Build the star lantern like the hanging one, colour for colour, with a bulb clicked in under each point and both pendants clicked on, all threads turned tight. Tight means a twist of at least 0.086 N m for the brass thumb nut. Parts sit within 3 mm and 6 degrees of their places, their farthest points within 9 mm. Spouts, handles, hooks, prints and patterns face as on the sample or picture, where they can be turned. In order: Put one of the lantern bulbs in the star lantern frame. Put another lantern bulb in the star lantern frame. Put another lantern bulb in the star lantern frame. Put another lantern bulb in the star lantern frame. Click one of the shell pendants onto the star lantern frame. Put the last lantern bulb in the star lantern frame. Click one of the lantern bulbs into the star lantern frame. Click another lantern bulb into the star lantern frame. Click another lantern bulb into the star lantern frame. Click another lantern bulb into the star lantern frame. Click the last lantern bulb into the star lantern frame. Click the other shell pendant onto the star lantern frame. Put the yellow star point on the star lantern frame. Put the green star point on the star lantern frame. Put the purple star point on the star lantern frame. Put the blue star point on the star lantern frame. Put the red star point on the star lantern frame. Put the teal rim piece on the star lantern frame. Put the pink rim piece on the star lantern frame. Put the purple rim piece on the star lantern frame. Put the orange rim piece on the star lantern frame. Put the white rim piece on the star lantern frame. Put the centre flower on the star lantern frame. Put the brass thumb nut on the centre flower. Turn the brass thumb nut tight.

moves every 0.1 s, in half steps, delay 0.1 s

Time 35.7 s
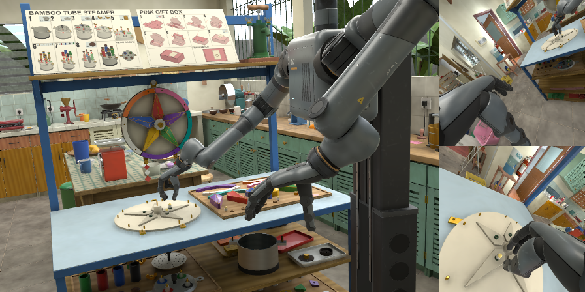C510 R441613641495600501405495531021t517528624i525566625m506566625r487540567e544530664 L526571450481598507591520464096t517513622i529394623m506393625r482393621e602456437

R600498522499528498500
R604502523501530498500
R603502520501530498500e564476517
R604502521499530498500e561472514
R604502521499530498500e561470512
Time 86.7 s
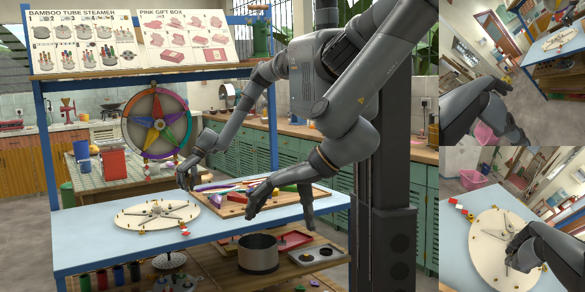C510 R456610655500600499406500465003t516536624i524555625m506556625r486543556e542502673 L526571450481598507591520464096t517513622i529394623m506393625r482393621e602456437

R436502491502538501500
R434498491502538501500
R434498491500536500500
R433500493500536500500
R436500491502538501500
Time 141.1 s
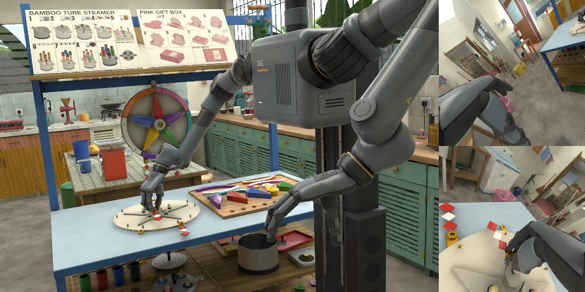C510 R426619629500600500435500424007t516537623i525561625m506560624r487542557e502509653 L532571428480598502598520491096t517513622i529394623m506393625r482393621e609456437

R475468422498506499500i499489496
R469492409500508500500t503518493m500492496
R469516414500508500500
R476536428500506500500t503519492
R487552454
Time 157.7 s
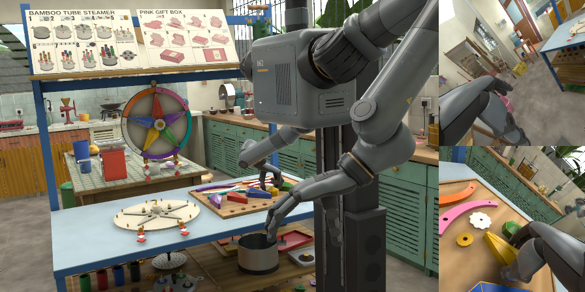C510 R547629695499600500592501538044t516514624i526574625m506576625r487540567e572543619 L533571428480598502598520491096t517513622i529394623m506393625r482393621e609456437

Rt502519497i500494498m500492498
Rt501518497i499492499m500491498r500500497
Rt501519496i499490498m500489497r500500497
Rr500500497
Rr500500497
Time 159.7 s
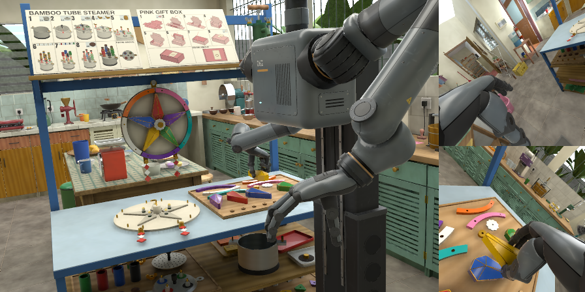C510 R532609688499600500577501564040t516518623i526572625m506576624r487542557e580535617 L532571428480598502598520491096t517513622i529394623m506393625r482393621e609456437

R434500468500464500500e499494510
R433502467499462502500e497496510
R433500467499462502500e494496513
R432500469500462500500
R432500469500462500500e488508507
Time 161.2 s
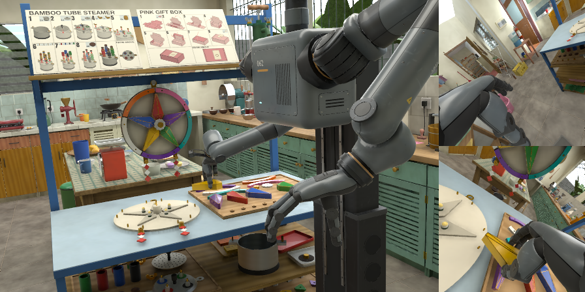C510 R477609662500600500481500598040t516518623i526572625m506576624r487542557e570537628 L533571428480598502598520491096t517513622i529394623m506393625r482393621e609456437

R434500468499462502500e466496530
R434500470500462500500e464498529
R434500468500462500500e460500528
R433500467499462502500e458498527
R434500468499464502500
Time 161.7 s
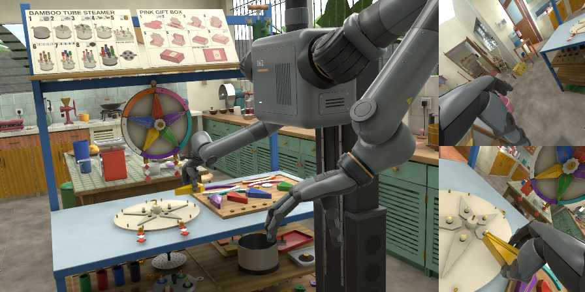C510 R459609653500600500447500585040t516518623i526572625m506576624r487542557e560537636 L533572428480598502598520491096t517513622i529394623m506393625r482393621e609456437

R434498470500464500500
R434498468500462500500
R434500468498462499500
R432500469498462501500e444490525
R432500469499462502500e443488525
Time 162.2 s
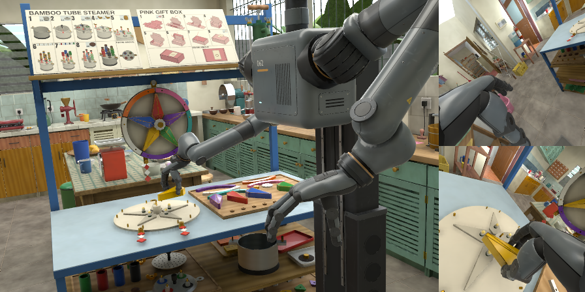C510 R441609644501600500421501561040t516518623i526572625m506576624r487542557e547536643 L533571428480598502598520491096t517513622i529394623m506393625r482393621e609456437

R434498468499464502500e440488520
R436500468500464500500
R440504472500466500500
R451516477500472500500
R465534483499480502500
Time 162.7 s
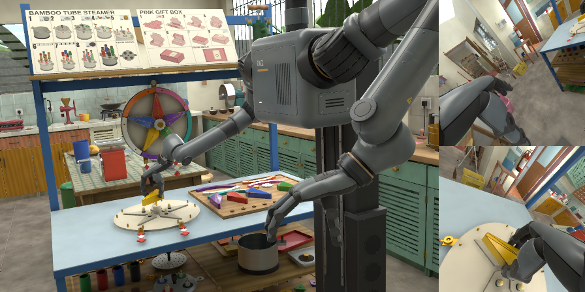C510 R423610636500600500405500531040t516518623i526572625m506576624r487542557e530533648 L533571428480598502598520491096t517513622i529394623m506393625r482393621e609456436

R480538490499488502500
R493532496
R499518498
R502508499
hold
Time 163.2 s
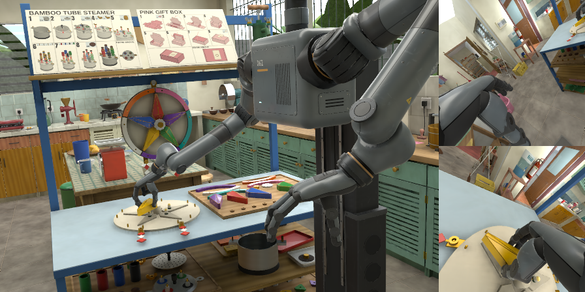C510 R418618633500600500402500521040t516518623i526572625m506576624r487542557e524537645 L532571428480598502598520491096t517513622i529394623m506393625r482393621e609456436

hold
hold
R498500501498504499500
R498500501498508499500
R496502501498510499500
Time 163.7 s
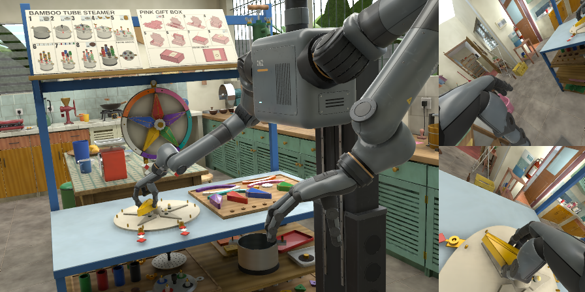C510 R418618633500600500403500522040t516518623i526572625m506576624r487542557e524537645 L533571428480598502598520491096t517513622i529394623m506393625r482393621e609456436

R496506501500510500500
R498514501500508500500
R500522500
R500526500
R500526500
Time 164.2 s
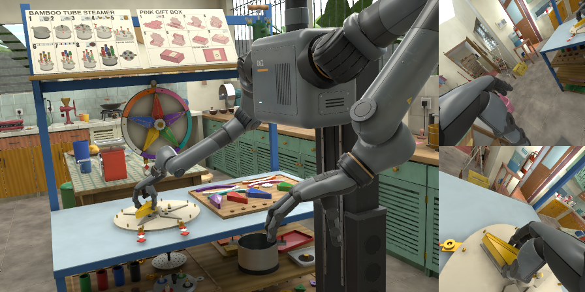C510 R417621633500600499404501529040t516518623i526572625m506576624r487542557e524541642 L533572428480598502598520491096t517513622i529394623m506393625r482393621e609456436

R500526500
R500522500
R500516500
R502512501
hold
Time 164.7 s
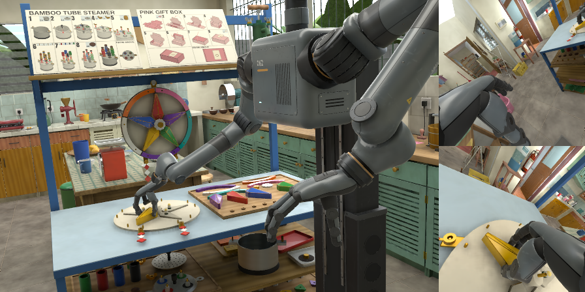C510 R417627633500600499404501529040t516518623i526572625m506576624r487542557e523544639 L533572428480598502598520491096t517513622i529394623m506393625r482393621e609456436

Rt500518497i500491499m500488497r500501499
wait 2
Rt500514498i500494499m500492498
Rt500505499i500498499m500497499
Rt500499500i500501500m500501500
Ri500502500m500501500
Rt500499500i500502500m500502500
Rt500498500i500502500m500502500
Rt500495500i501507500m500506500r500499502
Rt500491500i501510500m500509500r500498506
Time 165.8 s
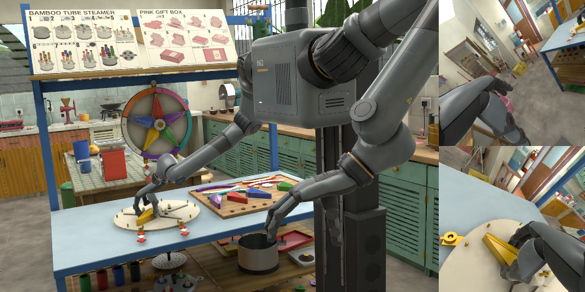C510 R417628633500600499404500529045t516515624i526575625m506578624r486543556e523544639 L533572428480598502598520491096t517513622i529394623m506393625r482393621e609456436

R498498499t500494500m500506500r500497506
Rr500498507
Rr500499505
Rr500500504
hold
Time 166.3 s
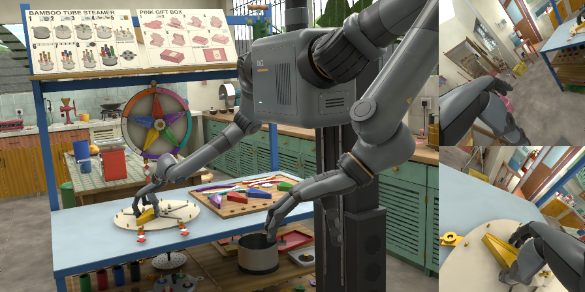C510 R417628633500600499404500529060t516508624i527585625m506585624r487540564e523544639 L533572428480598502598520491096t517513622i529394623m506393625r482393621e609456436

hold
R500496500
R500486500
R502470501
R506448502500502500500e512470529
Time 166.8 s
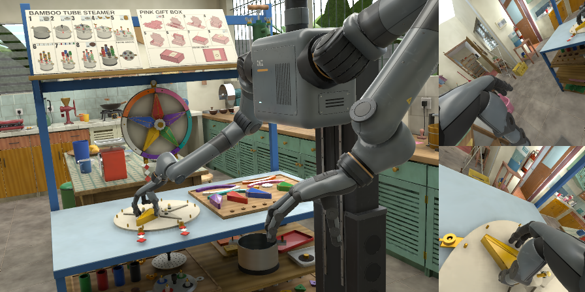C510 R417626633500600499404500529061t516508624i527585625m506585624r487540566e523543639 L532572428480598502598520491096t517513622i529394623m506393625r482393621e609456436

R513432506500504500500
R530438513500512500500
R548458521500520500500
R566480530500528500500
R580496539500534500500
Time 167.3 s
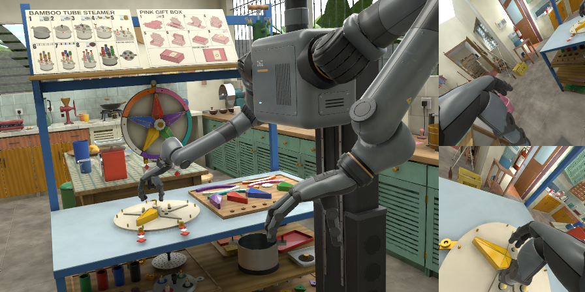C510 R425612637499600499408500540061t516508624i527585625m506585624r487540566e531537645 L533572428480598502598520491096t517513622i529394623m506393625r482393621e609456437

R587502543501536498500
R590502541501536498500e574494482
R590500541500538500500e573492480
R588500541500538500500e570494475
R590502541501538498500e567494472
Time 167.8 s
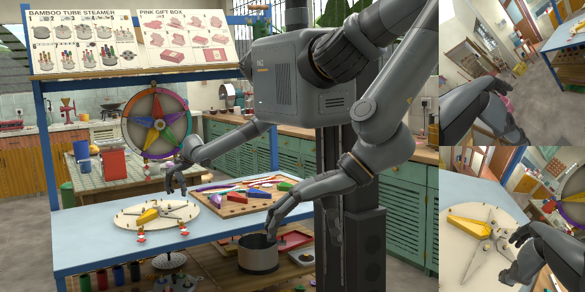C510 R449612648499600499428500569061t516508624i527585625m506585624r487540566e552536641 L533572428480598502598520491096t517513622i529394623m506393625r482393621e609456436

R588502541501536498500e563490471
R588500541500536500500e560490468
R588500541500536500500e556488467
R589500543501538498500e551488467
R589500543501538498500e548488466
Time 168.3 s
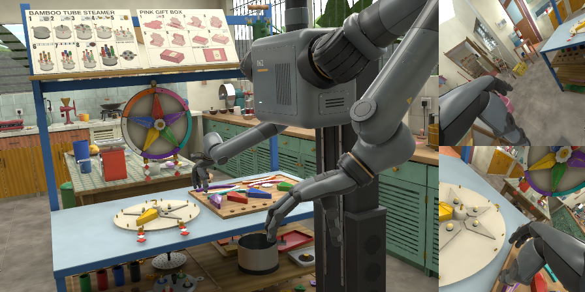C510 R473612660499600499456501590061t516508624i527585625m506585624r487540566e569533633 L533571428480598502598520491096t517513622i529394623m506393625r482393621e609456436

R586500540500536500500e544500451
R588502541500536500500e541508439
R590502541501536498500
R590500541502538499500
R587500543502538499500
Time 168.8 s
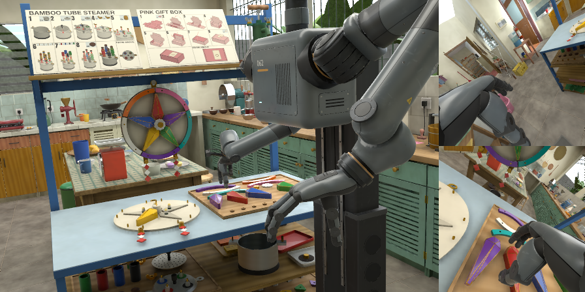C510 R498612671499600499489501599061t516508624i527585625m506585624r487540566e581533620 L533572427480598502598520491096t517513622i529394623m506393625r482393621e609456436

R587500543501536498500e521488477
R588500541500536500500e520486483
R588500541500538500500e516490482
R587500543500538500500e511494483
R587498543501536498500e508496486
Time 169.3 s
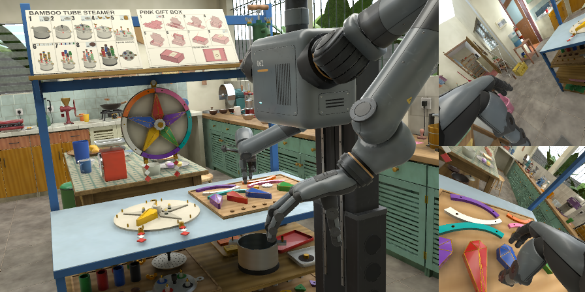C510 R522612683499600499524501597061t516508624i527585625m506585624r487540566e587530613 L533571428480598502598520491096t517513622i529394623m506393625r482393621e609456437

R588500541501536498500e507496490
R588500541500538500500e504496495
R587500543500538500500e502498499
R587500543501536498500e499500502
R584498540501534498500e498500508
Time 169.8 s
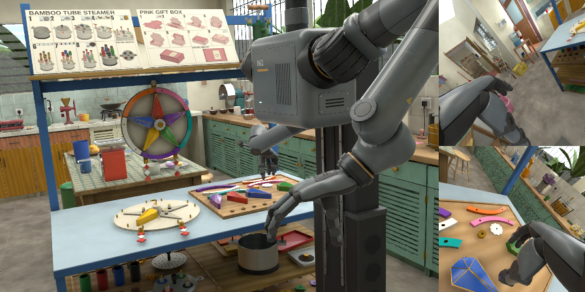C510 R546612695499600499556501583061t516508624i527585625m506585624r487540566e588529610 L533572428480598502598520491096t517513622i529394623m506393625r482393621e609456436

R580500539501534498500e495500511
R569512533501530498500e490506514
R555528527500524500500
R533546516500514500500
R518554510501506498500t500501500
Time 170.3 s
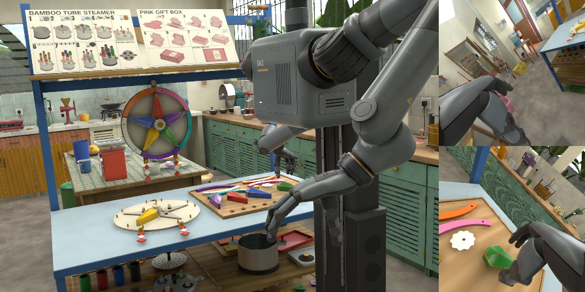C510 R565616703499600499577501564061t516508624i527585625m506585624r487540566e586530613 L533571428480598502598520491096t517513622i529394623m506393625r482393621e609456436

R505544504502502499500
R500528500
R501512498500500500500
hold
hold
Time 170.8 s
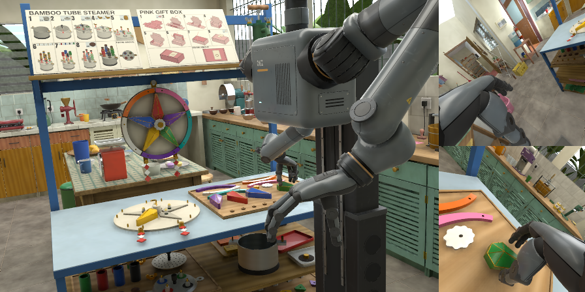C510 R566624704499600500578501563060t516508624i527585625m506585624r487540566e582535615 L533572428480598502598520491096t517513622i529394623m506393625r482393621e609456436

R500500500
R500502500
R500512500
R502520499
R502522501
R500518500
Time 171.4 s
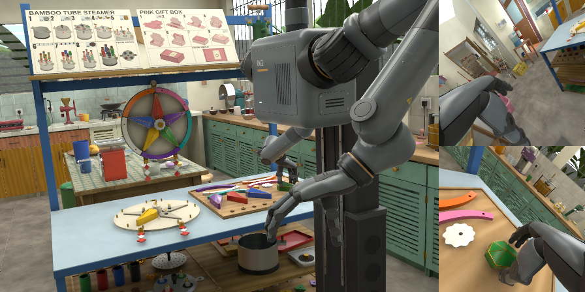C510 R567627704499600500578501563060t516508624i527585625m506585624r487540566e581536615 L533571428480598502598520491096t517513622i529394623m506393625r482393621e609456436

R498512499
R500504500
hold
hold
Rt500505500i500496500m500495500
hold
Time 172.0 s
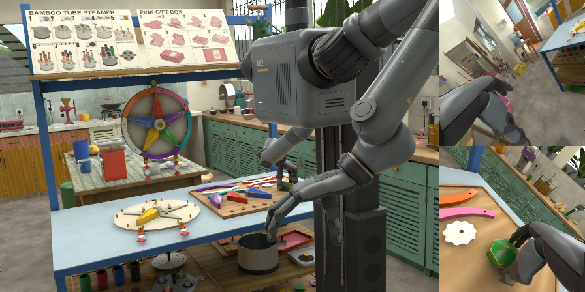C510 R566629704499600500578501563060t516509624i527585625m506585624r487540566e579537615 L533572428480598502598520491096t517513622i529394623m506393625r482393621e609456436

Rt500505500i500495500m500495500
Rt500504500i500495500m500495500
Rt500504500i500495500m500495500
Rt500504500i500495500m500495500
Rt500499500i500499500m500496500
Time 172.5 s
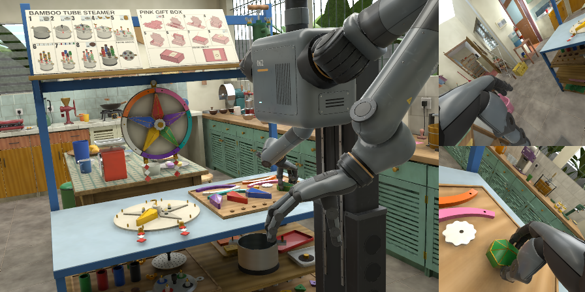C510 R566629704499600500578501563046t516515624i526578625m506577624r487540566e579537615 L533571428480598502598520491096t517513622i529394623m506393625r482393621e609456436

Rm500495500
Rt501506499i500497499m500498499
Rt501515498i499493499m500497499r500500497
Rt502521496i499491498m500495498
Rt501518497i499491499r500500497
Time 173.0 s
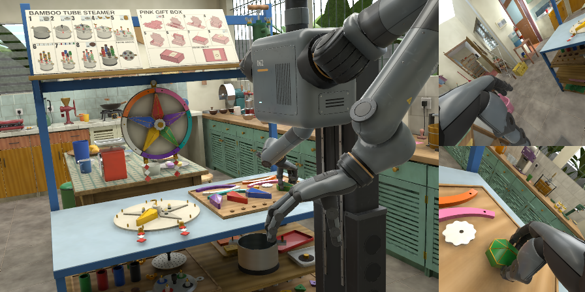C510 R566629704499600500578501563042t516517623i526576625m506574624r487540565e580537615 L533571428480598502598520491096t517513622i529394623m506393625r482393621e609456436

Rt502518497i499489498m500492498r500500497
Ri499488498r500500497
hold
Rr500500497
hold
R500498500
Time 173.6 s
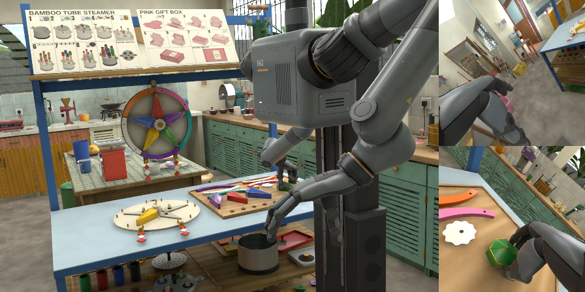C510 R566629704499600500578501563041t516517623i526576624m506573624r487540560e579537615 L533571428480598502598520491096t517513622i529394623m506393625r482393621e609456436

R500490500r500501498
R500478500
R501458498
R497434497r500501499e529468492
R484424491e529466492
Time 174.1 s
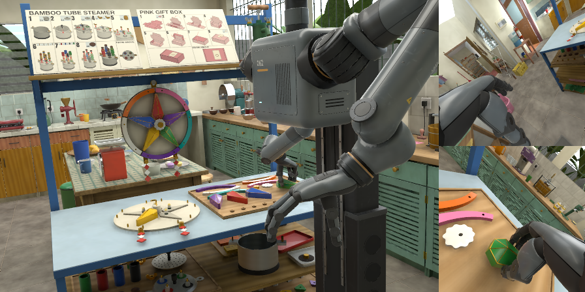C510 R566624704499600500578501563041t516517623i526576624m506573624r487541558e582535614 L533571428480598502598520491096t517513622i529394623m506393625r482393621e609456436

R462432480e521478492
R436452468e509494492
R414476460e495512496
R403494454500498500500e483524501
R400502451e476528503
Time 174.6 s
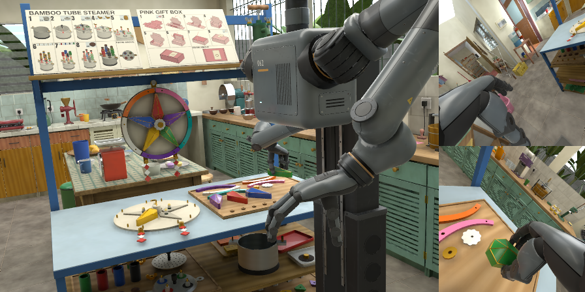C510 R554609697499600500578500563041t516517623i526576624m506573624r487542557e586531612 L533572427480598502598520491096t517513622i529394623m506393625r482393621e609456437

R400502451e471530506
R400502449e466534509
R402502450e461536511
R402502450498498499500e457536512
R402500452e452536513
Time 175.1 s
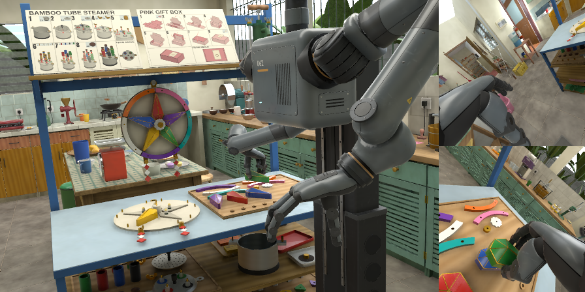C510 R527609684499600501577500564041t516517623i526576624m506573624r487542557e578540614 L533572427480598502598520491096t517513622i529394623m506393625r482393621e609456437

R402500452500498500500e447534516
R402500452e445528523
R402502450e437530521
R402502450e431534513
R402500452
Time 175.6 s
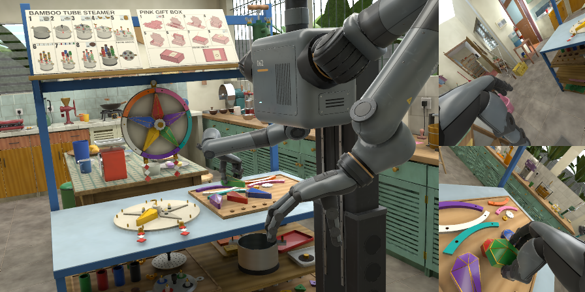C510 R500609670499600500576500565041t516517623i526576624m506573624r487542557e563549619 L533571428480598502598520491096t517513622i529394623m506393625r482393621e609456437

R402500452500498500500
R402502450
R402500452
R402500452e398546436
R402500452499498502500e389548402
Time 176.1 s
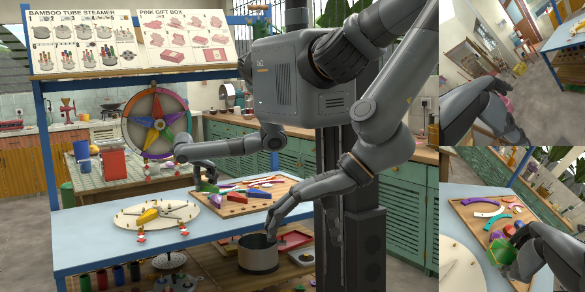C510 R473610657500600500576500565041t516517623i526576624m506573624r487542557e541558618 L533571428480598502598520491096t517513622i529394623m506393625r482393621e609456437

R401502446e394528416
R403502448500498500500e401508446
R406506451
R420518459
R440534472
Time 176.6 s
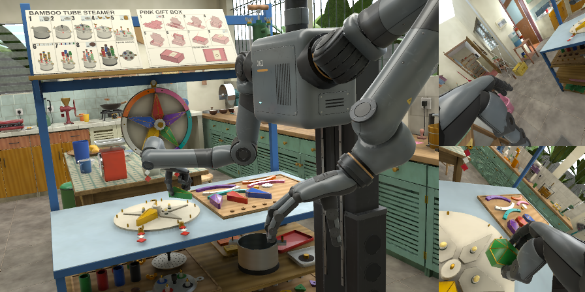C510 R446610643500600500575500566041t516517623i526576624m506573624r487542557e513564600 L532572427480598502598520491096t517513622i529394623m506393625r482393621e609456437

R463540483
R486532492
R499518498
hold
R502502501
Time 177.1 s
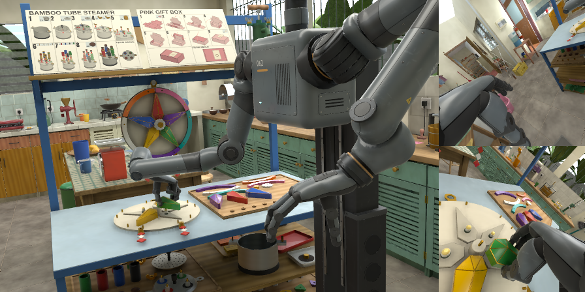C510 R437618638500600500575500566041t516517623i526576624m506573624r487542557e504562597 L532572427480598502598520491096t517513622i529394623m506393625r482393621e609456437

hold
hold
R500502500500496500500
R501506502500492500500
R503512503500492500500
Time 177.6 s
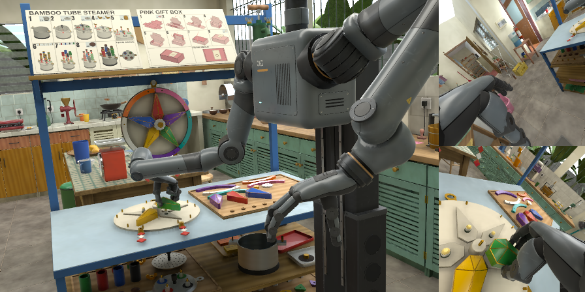C510 R437618639499600500574501567041t516517623i526576624m506573624r487542557e505562597 L532572428480598502598520491096t517513622i529394623m506393625r482393621e609456437

R503518503500494500500
R502526501
R500530500
R500528500
R500524500
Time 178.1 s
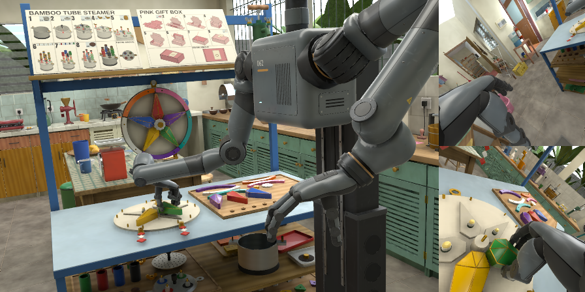C510 R437624639499600500571500570041t516517623i526576624m506573624r487542557e505562598 L533571428480598502598520491096t517513622i529394623m506393625r482393621e609456437

R500518500
R500512500
R500506500
hold
hold
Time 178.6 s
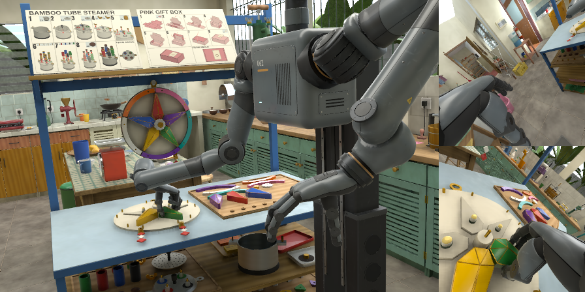C510 R437628639499600500571500570041t516517623i526576624m506573624r487542557e504562597 L533572427480598502598520491096t517513622i529394623m506393625r482393621e609456437

hold
Rt501509499i500494499m500496499
Rt501500500i500499500m500499500
R500502500t500499500i500501500m500501500
Rt500499500i500502500m500502500
Rt500499500i500503500m500503500
Rt500498500i500503500m500503500
Rt500493500i501506500m500508500r500499504
Rt500494500r500499505
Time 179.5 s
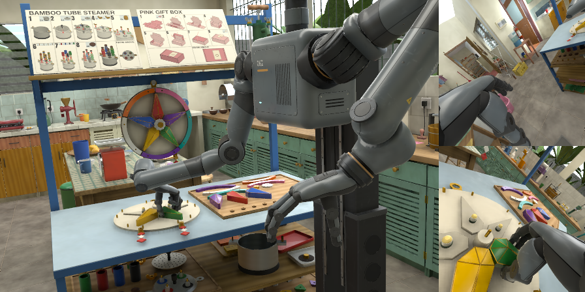C510 R437629639499600500571501570047t516514623i527579624m506577624r487542557e504562597 L532572428480598502598520491096t517513622i529394623m506393625r482393621e609456437

Rt500496500i500503500r500499505
Rr500499506
Rt501500500
R500498500r500500504
R500490500
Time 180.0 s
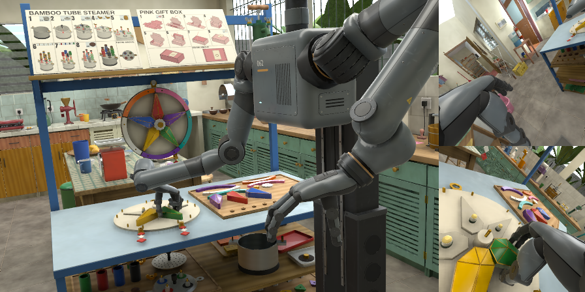C510 R437629639499600500571501570058t516509623i527584624m506583624r487540565e504562597 L533572428480598502598520491096t517513622i529394623m506393625r482393621e609456437

R500478500r500500501
R502458501
R507436504501502498500
R519432512501508498500
R534448525500518500500e519502514
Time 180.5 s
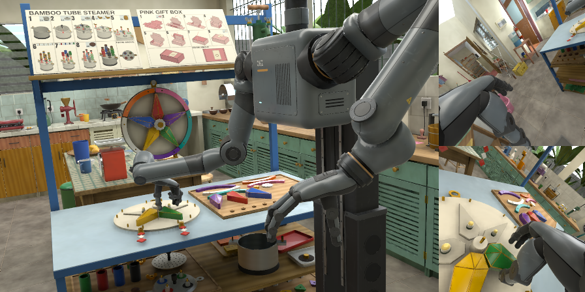C510 R438619639500600500572500570058t517509623i527584624m506583624r487540567e506563598 L532572428480598502598520491096t517513622i529394623m506393625r482393621e609456437

R551468538500526500500e522504511
R567486549500532500500e517506493
R576498552500536500500e511506478
R578502553501538498500e504504478
R578500554501538498500e498502485
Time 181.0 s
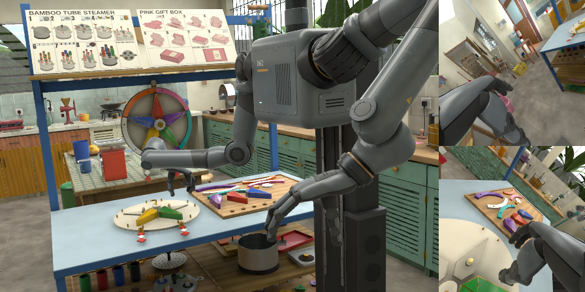C510 R453612650499600500587501550058t517509623i527584624m506583624r487540567e511564597 L533571428480598502598520491096t517513622i529394623m506393625r482393621e609456437

R578500554500538500500e496500493
R578500554500538500500e496498501
R576500554501536498500e493498508
R571506550501534498500e494498513
R560516543502530501500
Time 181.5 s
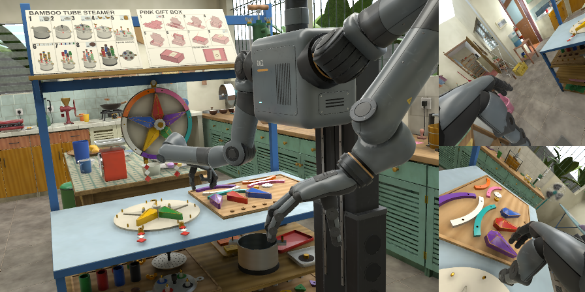C510 R474612665499600500599501516058t517509623i527584624m506583624r487540567e511564596 L533572428480598502598520491096t517513622i529394623m506393625r482393621e609456436

R545530532502522501500
R528548519501512498500
R514550510501506498500
R505536504
R500520500
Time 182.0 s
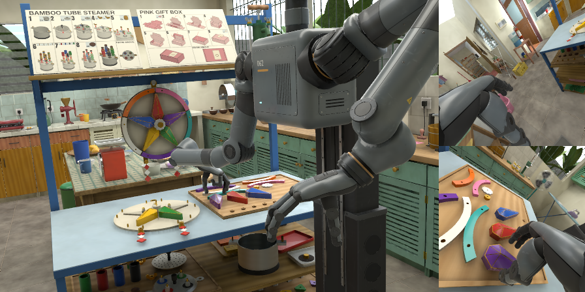C510 R485621672500600500600500498058t517509623i527584624m506583624r487540567e510563600 L533571428480598502598520491096t517513622i529394623m506393625r482393621e609456437

hold
hold
hold
hold
R501510498
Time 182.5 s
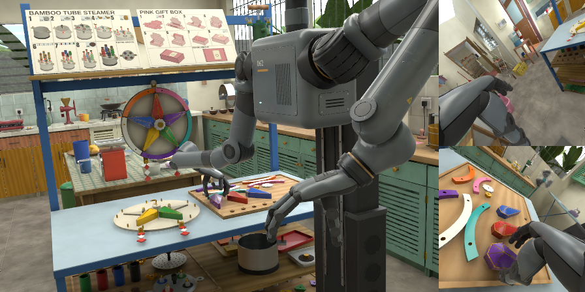C510 R485624672500600500600500498058t517509623i527584624m506583624r487540567e510563600 L533572428480598502598520491096t517513622i529394623m506393625r482393621e609456437

R501522496499500502500
R501524498
R500520500
R500512500
hold
